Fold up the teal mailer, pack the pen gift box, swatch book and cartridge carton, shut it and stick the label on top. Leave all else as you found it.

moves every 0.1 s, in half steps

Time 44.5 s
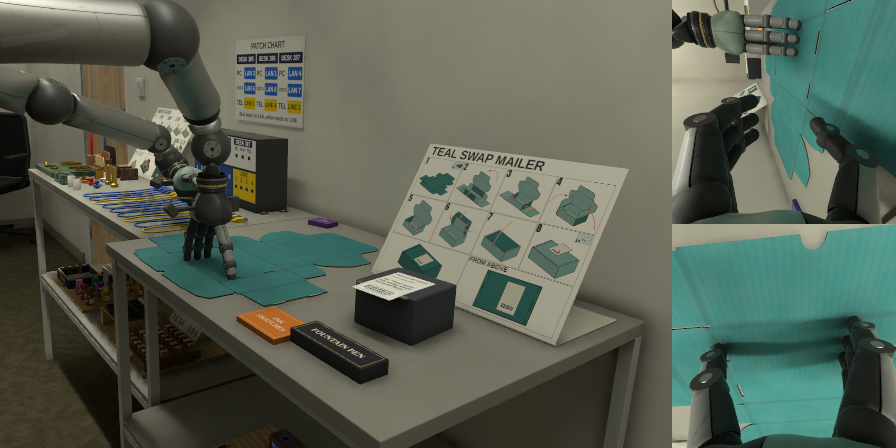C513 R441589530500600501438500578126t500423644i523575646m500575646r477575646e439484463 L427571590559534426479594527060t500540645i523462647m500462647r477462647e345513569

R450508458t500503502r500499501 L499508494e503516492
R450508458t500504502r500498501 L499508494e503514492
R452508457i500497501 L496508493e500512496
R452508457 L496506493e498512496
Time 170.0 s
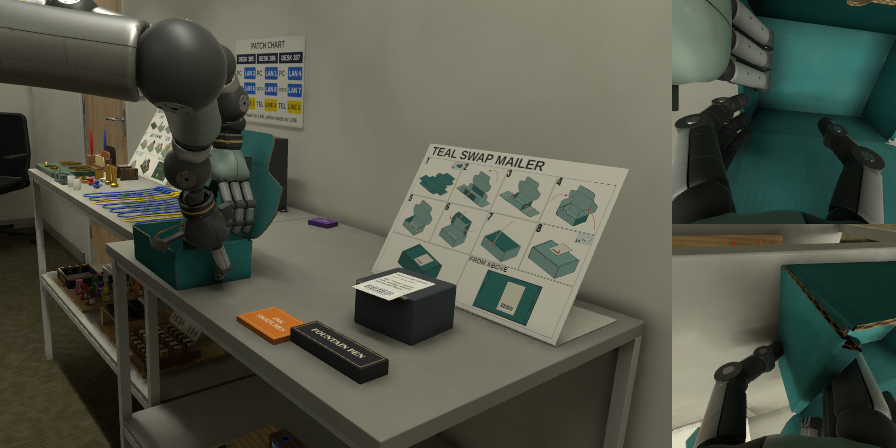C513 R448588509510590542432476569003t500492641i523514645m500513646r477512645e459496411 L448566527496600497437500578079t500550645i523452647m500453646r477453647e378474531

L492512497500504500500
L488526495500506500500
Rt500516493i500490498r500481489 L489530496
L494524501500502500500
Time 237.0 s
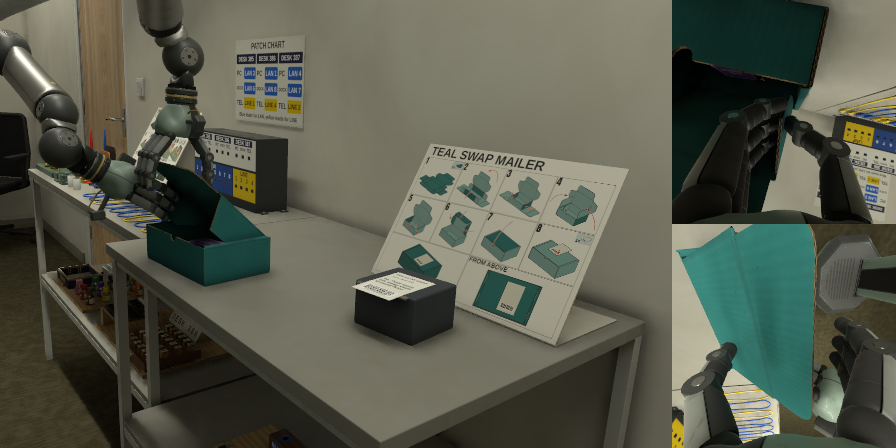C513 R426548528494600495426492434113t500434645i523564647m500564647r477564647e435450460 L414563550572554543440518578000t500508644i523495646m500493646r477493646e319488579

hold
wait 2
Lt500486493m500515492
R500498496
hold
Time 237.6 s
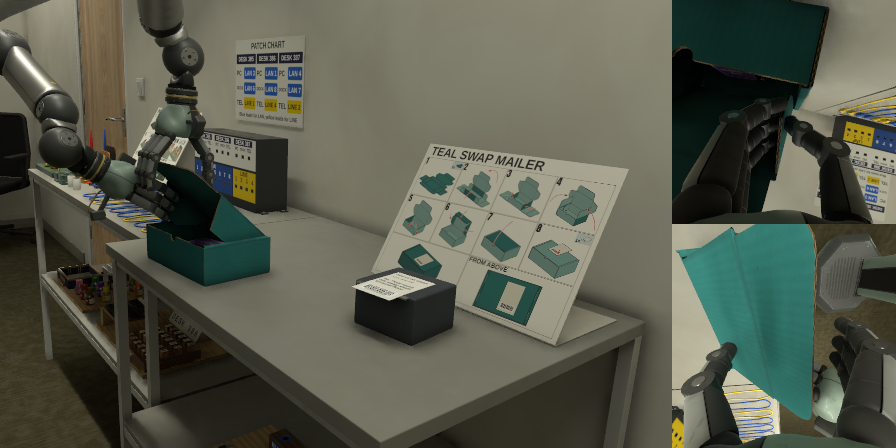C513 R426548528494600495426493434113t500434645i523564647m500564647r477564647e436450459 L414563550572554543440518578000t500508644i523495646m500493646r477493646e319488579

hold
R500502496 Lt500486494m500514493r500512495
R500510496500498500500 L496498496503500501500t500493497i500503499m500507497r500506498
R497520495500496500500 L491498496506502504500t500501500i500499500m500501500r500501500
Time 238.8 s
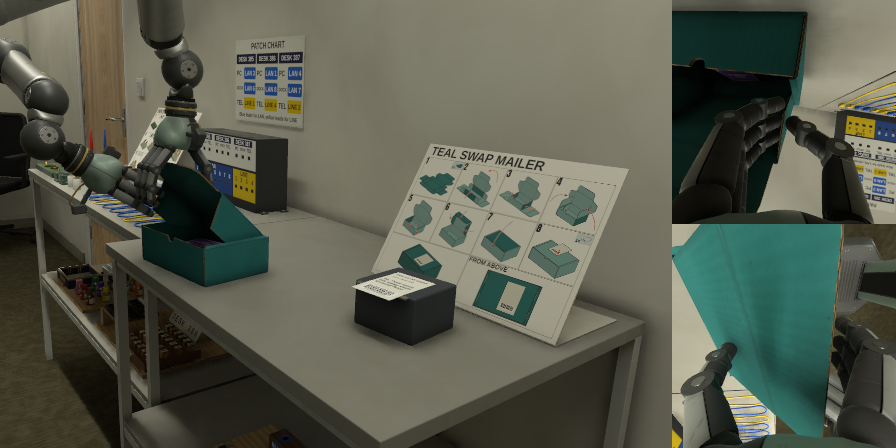C513 R426553527494600495428493431113t500434645i523564647m500564647r477564647e437453460 L406560546571555543443511581005t500512644i523491646m500489646r477488647e317493579

L449486514501500502500t500512501i500488501m500490500r500489500e417490513
L458492523502502504500t500513501i500487500m500488500r500488500e391486510
L465492529503504501500t500514501i500487500m500488500r500488500e384484505
L470490529503506501500t500514500i500487500m500487500r500488500e394488497
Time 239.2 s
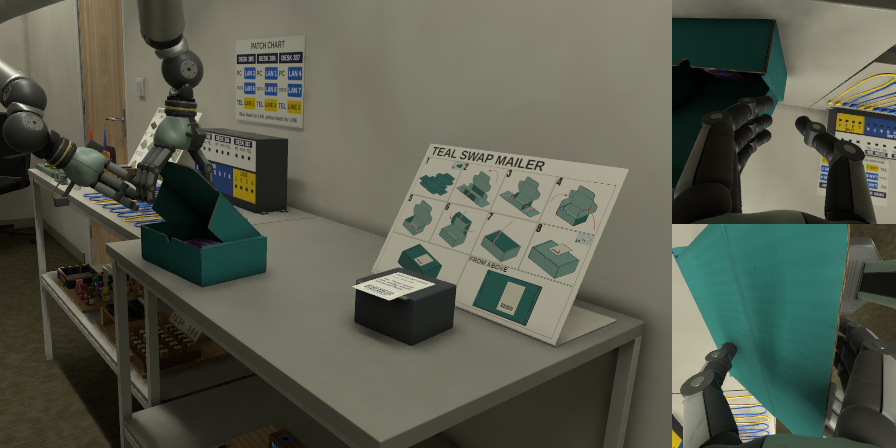C513 R426553528495600495428493431113t500434645i523564647m500564647r477564647e437453460 L396558551571556543443509582030t500525645i523477647m500477647r477476647e297490581

L471488528504508504500t500514500i500487500m500488500r500488500
Rt500502501 L481482538516532519500t500513500i500487500m500488500r500488500
L491478554530558537500t500513500i500487500m500488500r500488500
L496476560538572544500t500513500i500488500m500488500r500488500
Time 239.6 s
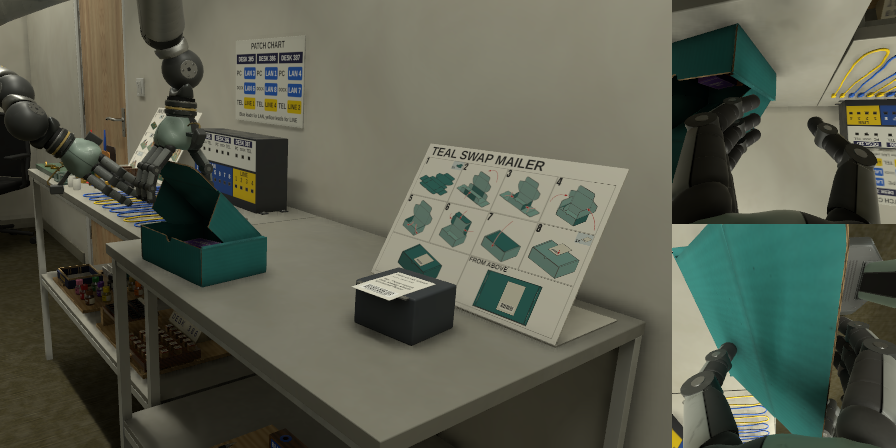C513 R426553527495600495428493431113t500434645i523564647m500564647r477564647e437453460 L392555560572561534463492593058t500539645i523462647m500463647r477463647e278486578

L502476557539574547500t500513500i500488500m500487500r500488500
L508478552538576546500t500511500i500490500m500489500r500489500e513456500
L515482548540580545500i500493500e538454505
R499504494 L529490539541584538500e560458508
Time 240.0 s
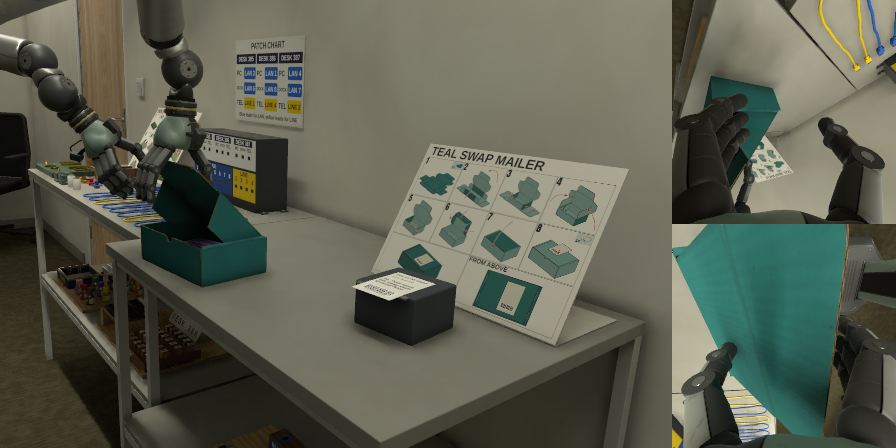C513 R426553528495600495428493431112t500434645i523564647m500564647r477564647e437453460 L393551572562577515526461588084t500551645i523450647m500450647r477450647e277477577

R496510493t500502500 L545498531540588531500
R494514492 L560506521537594524500
R494514492 L572514515534598519500
R494514492499500503500 L581520511532600515500e623472496
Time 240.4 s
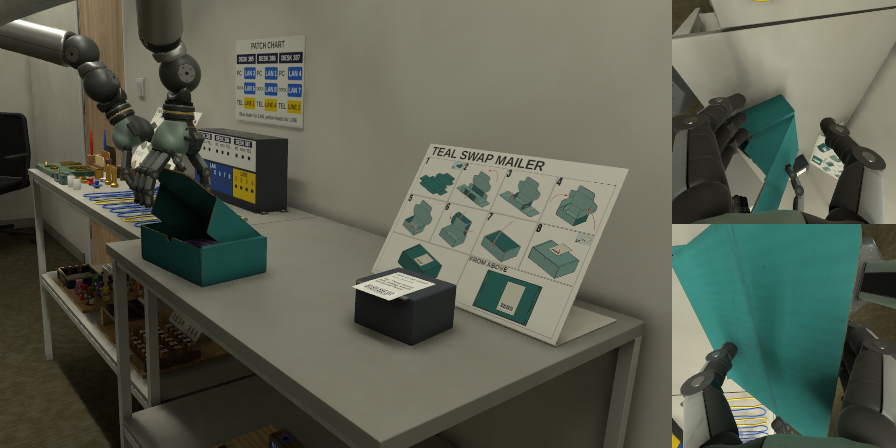C513 R425556527495600495428493431112t500434645i523564647m500564647r477564647e438454460 L405553578551586499580453537087t500553645i523449647m500449647r477449647e296471579

R494516492497500504500 L584522507531600513500e638472485
R493516490 L586518506530600512500e647476471
R493516490 L588520505530602512500e654492459
R494514492 L589520503532600511500e662512444
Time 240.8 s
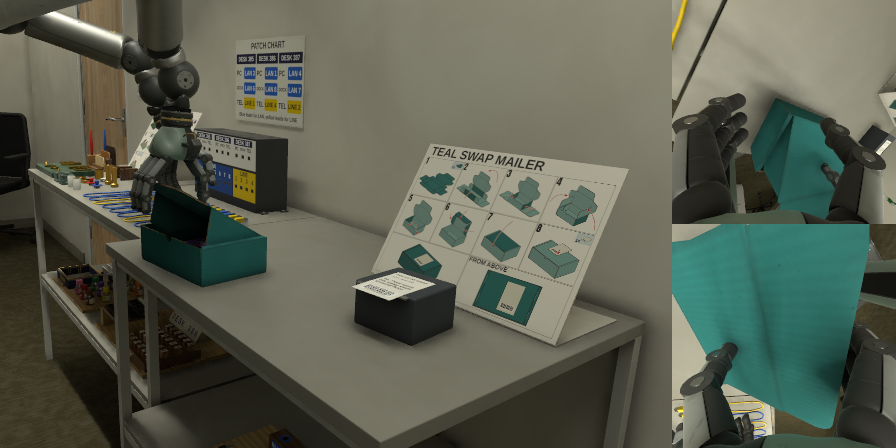C513 R424559526494600494428492431112t500435645i523564647m500564647r477564647e438456460 L423558580535592485584462462087t500553645i523449647m500449647r477449647e327466573

R494514492 L588526496530596512500e664528425
R494514492499500503500 L582538477522574509500e646546420
R494514492497500504500 L578552454516548505500e617558426
R496510493t500501501 L553558449510524502500e574550447
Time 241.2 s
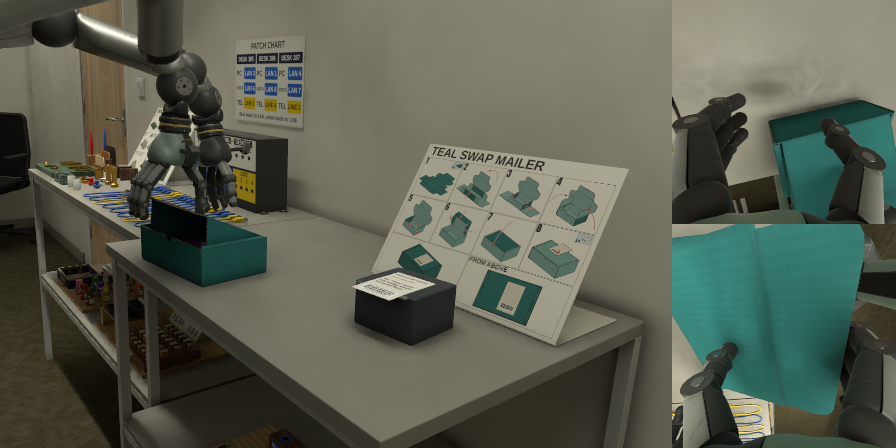C513 R423561525493600494428491431112t500435645i523564647m500564647r477564647e439457460 L441567575520597485552476418087t500553645i523449647m500449647r477449647e356474558

L529552454
R496502497 L504540469
R496502497 L491530478
L490516489
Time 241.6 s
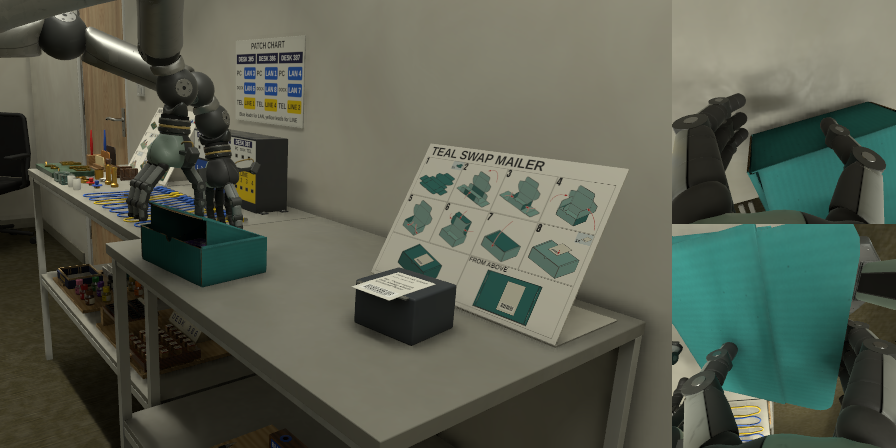C513 R423562524493600494428491431112t500434645i523564647m500564647r477564647e439458461 L444577568520597486549478416087t500553645i523449647m500449647r477449647e360479556

Rt500501501
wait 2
Rt500501500
L497498499
hold
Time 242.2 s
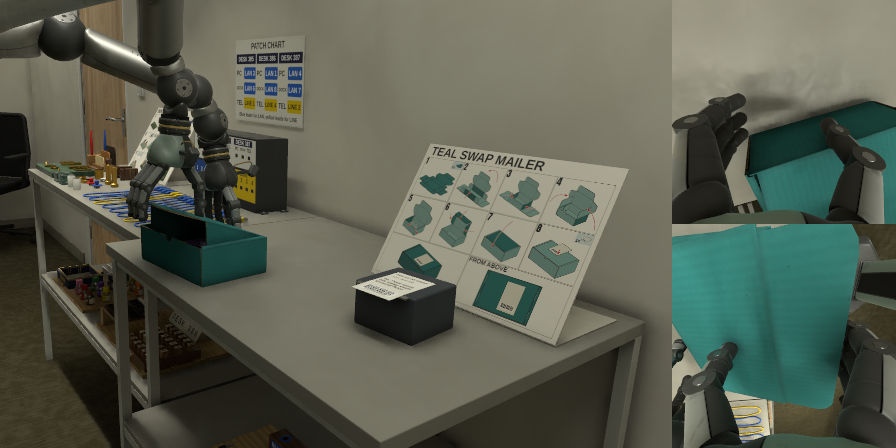C513 R423562524493600494428491431112t500435645i523564647m500564647r477564647e439458460 L444577568520597486549478416087t500553645i523449647m500449647r477449647e360479556

Rt500500499 L497498499
L497498499
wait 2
R501502497500498500500 L485498492500496500500
R503504496502494499500t500500501 L473498487500494500500
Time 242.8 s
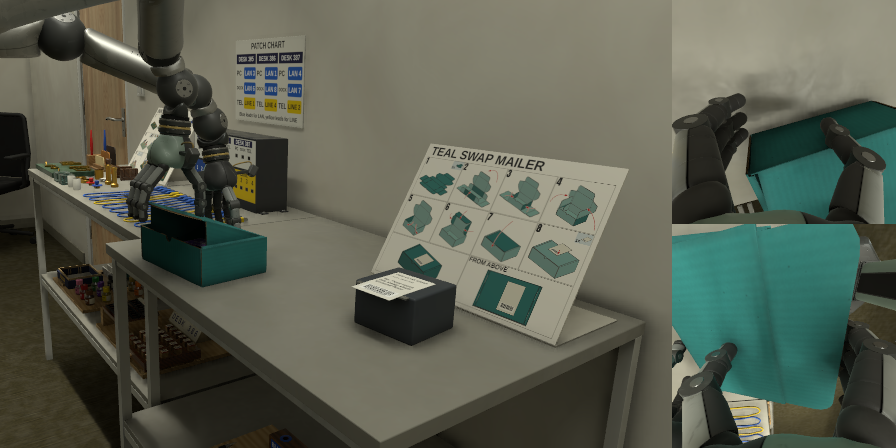C513 R423562524493600494428490431112t500434644i523564647m500564647r477564647e439458461 L443577567520597486550478416087t500553645i523449647m500449647r477449647e359479557

R505506502 L479496490
R510506506501498497500 L491496496500498500500
R510498506512500487500
R510490506522500478500
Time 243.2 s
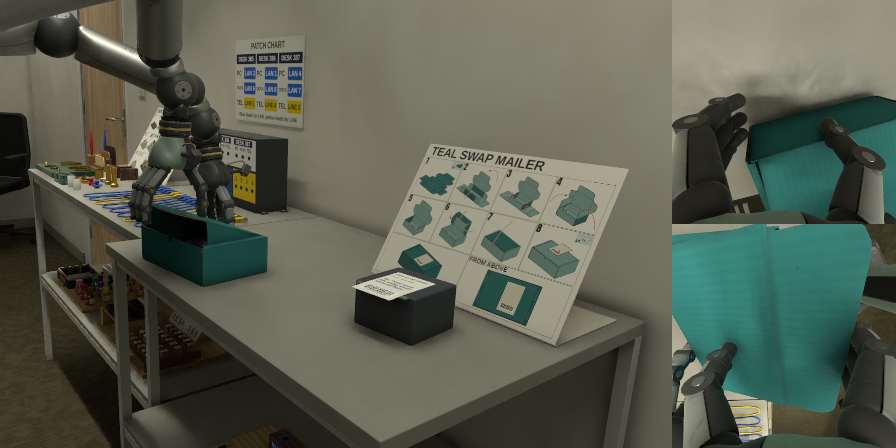C513 R424563525498600497430496429115t500434645i523566646m500566646r477566646e439457460 L440577567521597487552478418086t500553645i523449647m500449647r477449647e356477559

R509486509524500477500m500497500r500497500
R511490513522500478500i500497501
R517498516518502482500i500495501m500495501r500495501 L497500495
R524504521513502487500r500494502 Lt500503499
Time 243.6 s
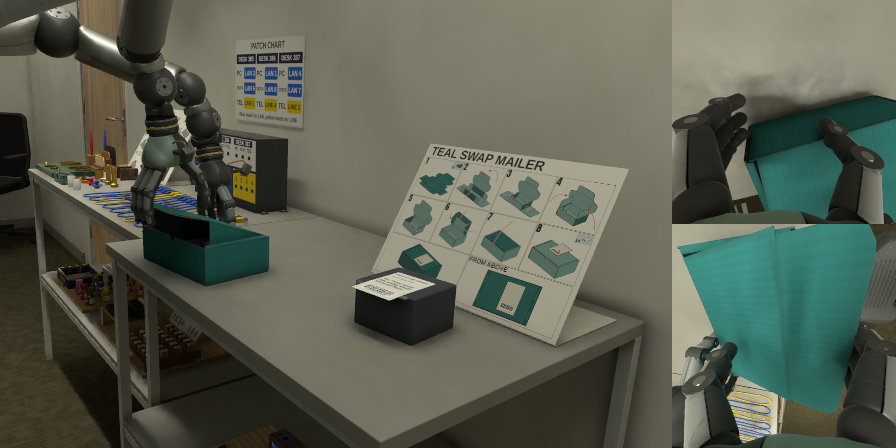C513 R426561527512599512431517430116t500434645i523569645m500568645r477569645e440454457 L441577567521597487553478418084t500551645i523449647m500449647r477449647e356478559

R530508528511502490500i500492502m500493503r500492503
R531510531i500490502m500491503r500489503 Lt500506499
R531512531i500490503m500489504r500487504
R526514525500500500500i500493502 Lt500507499
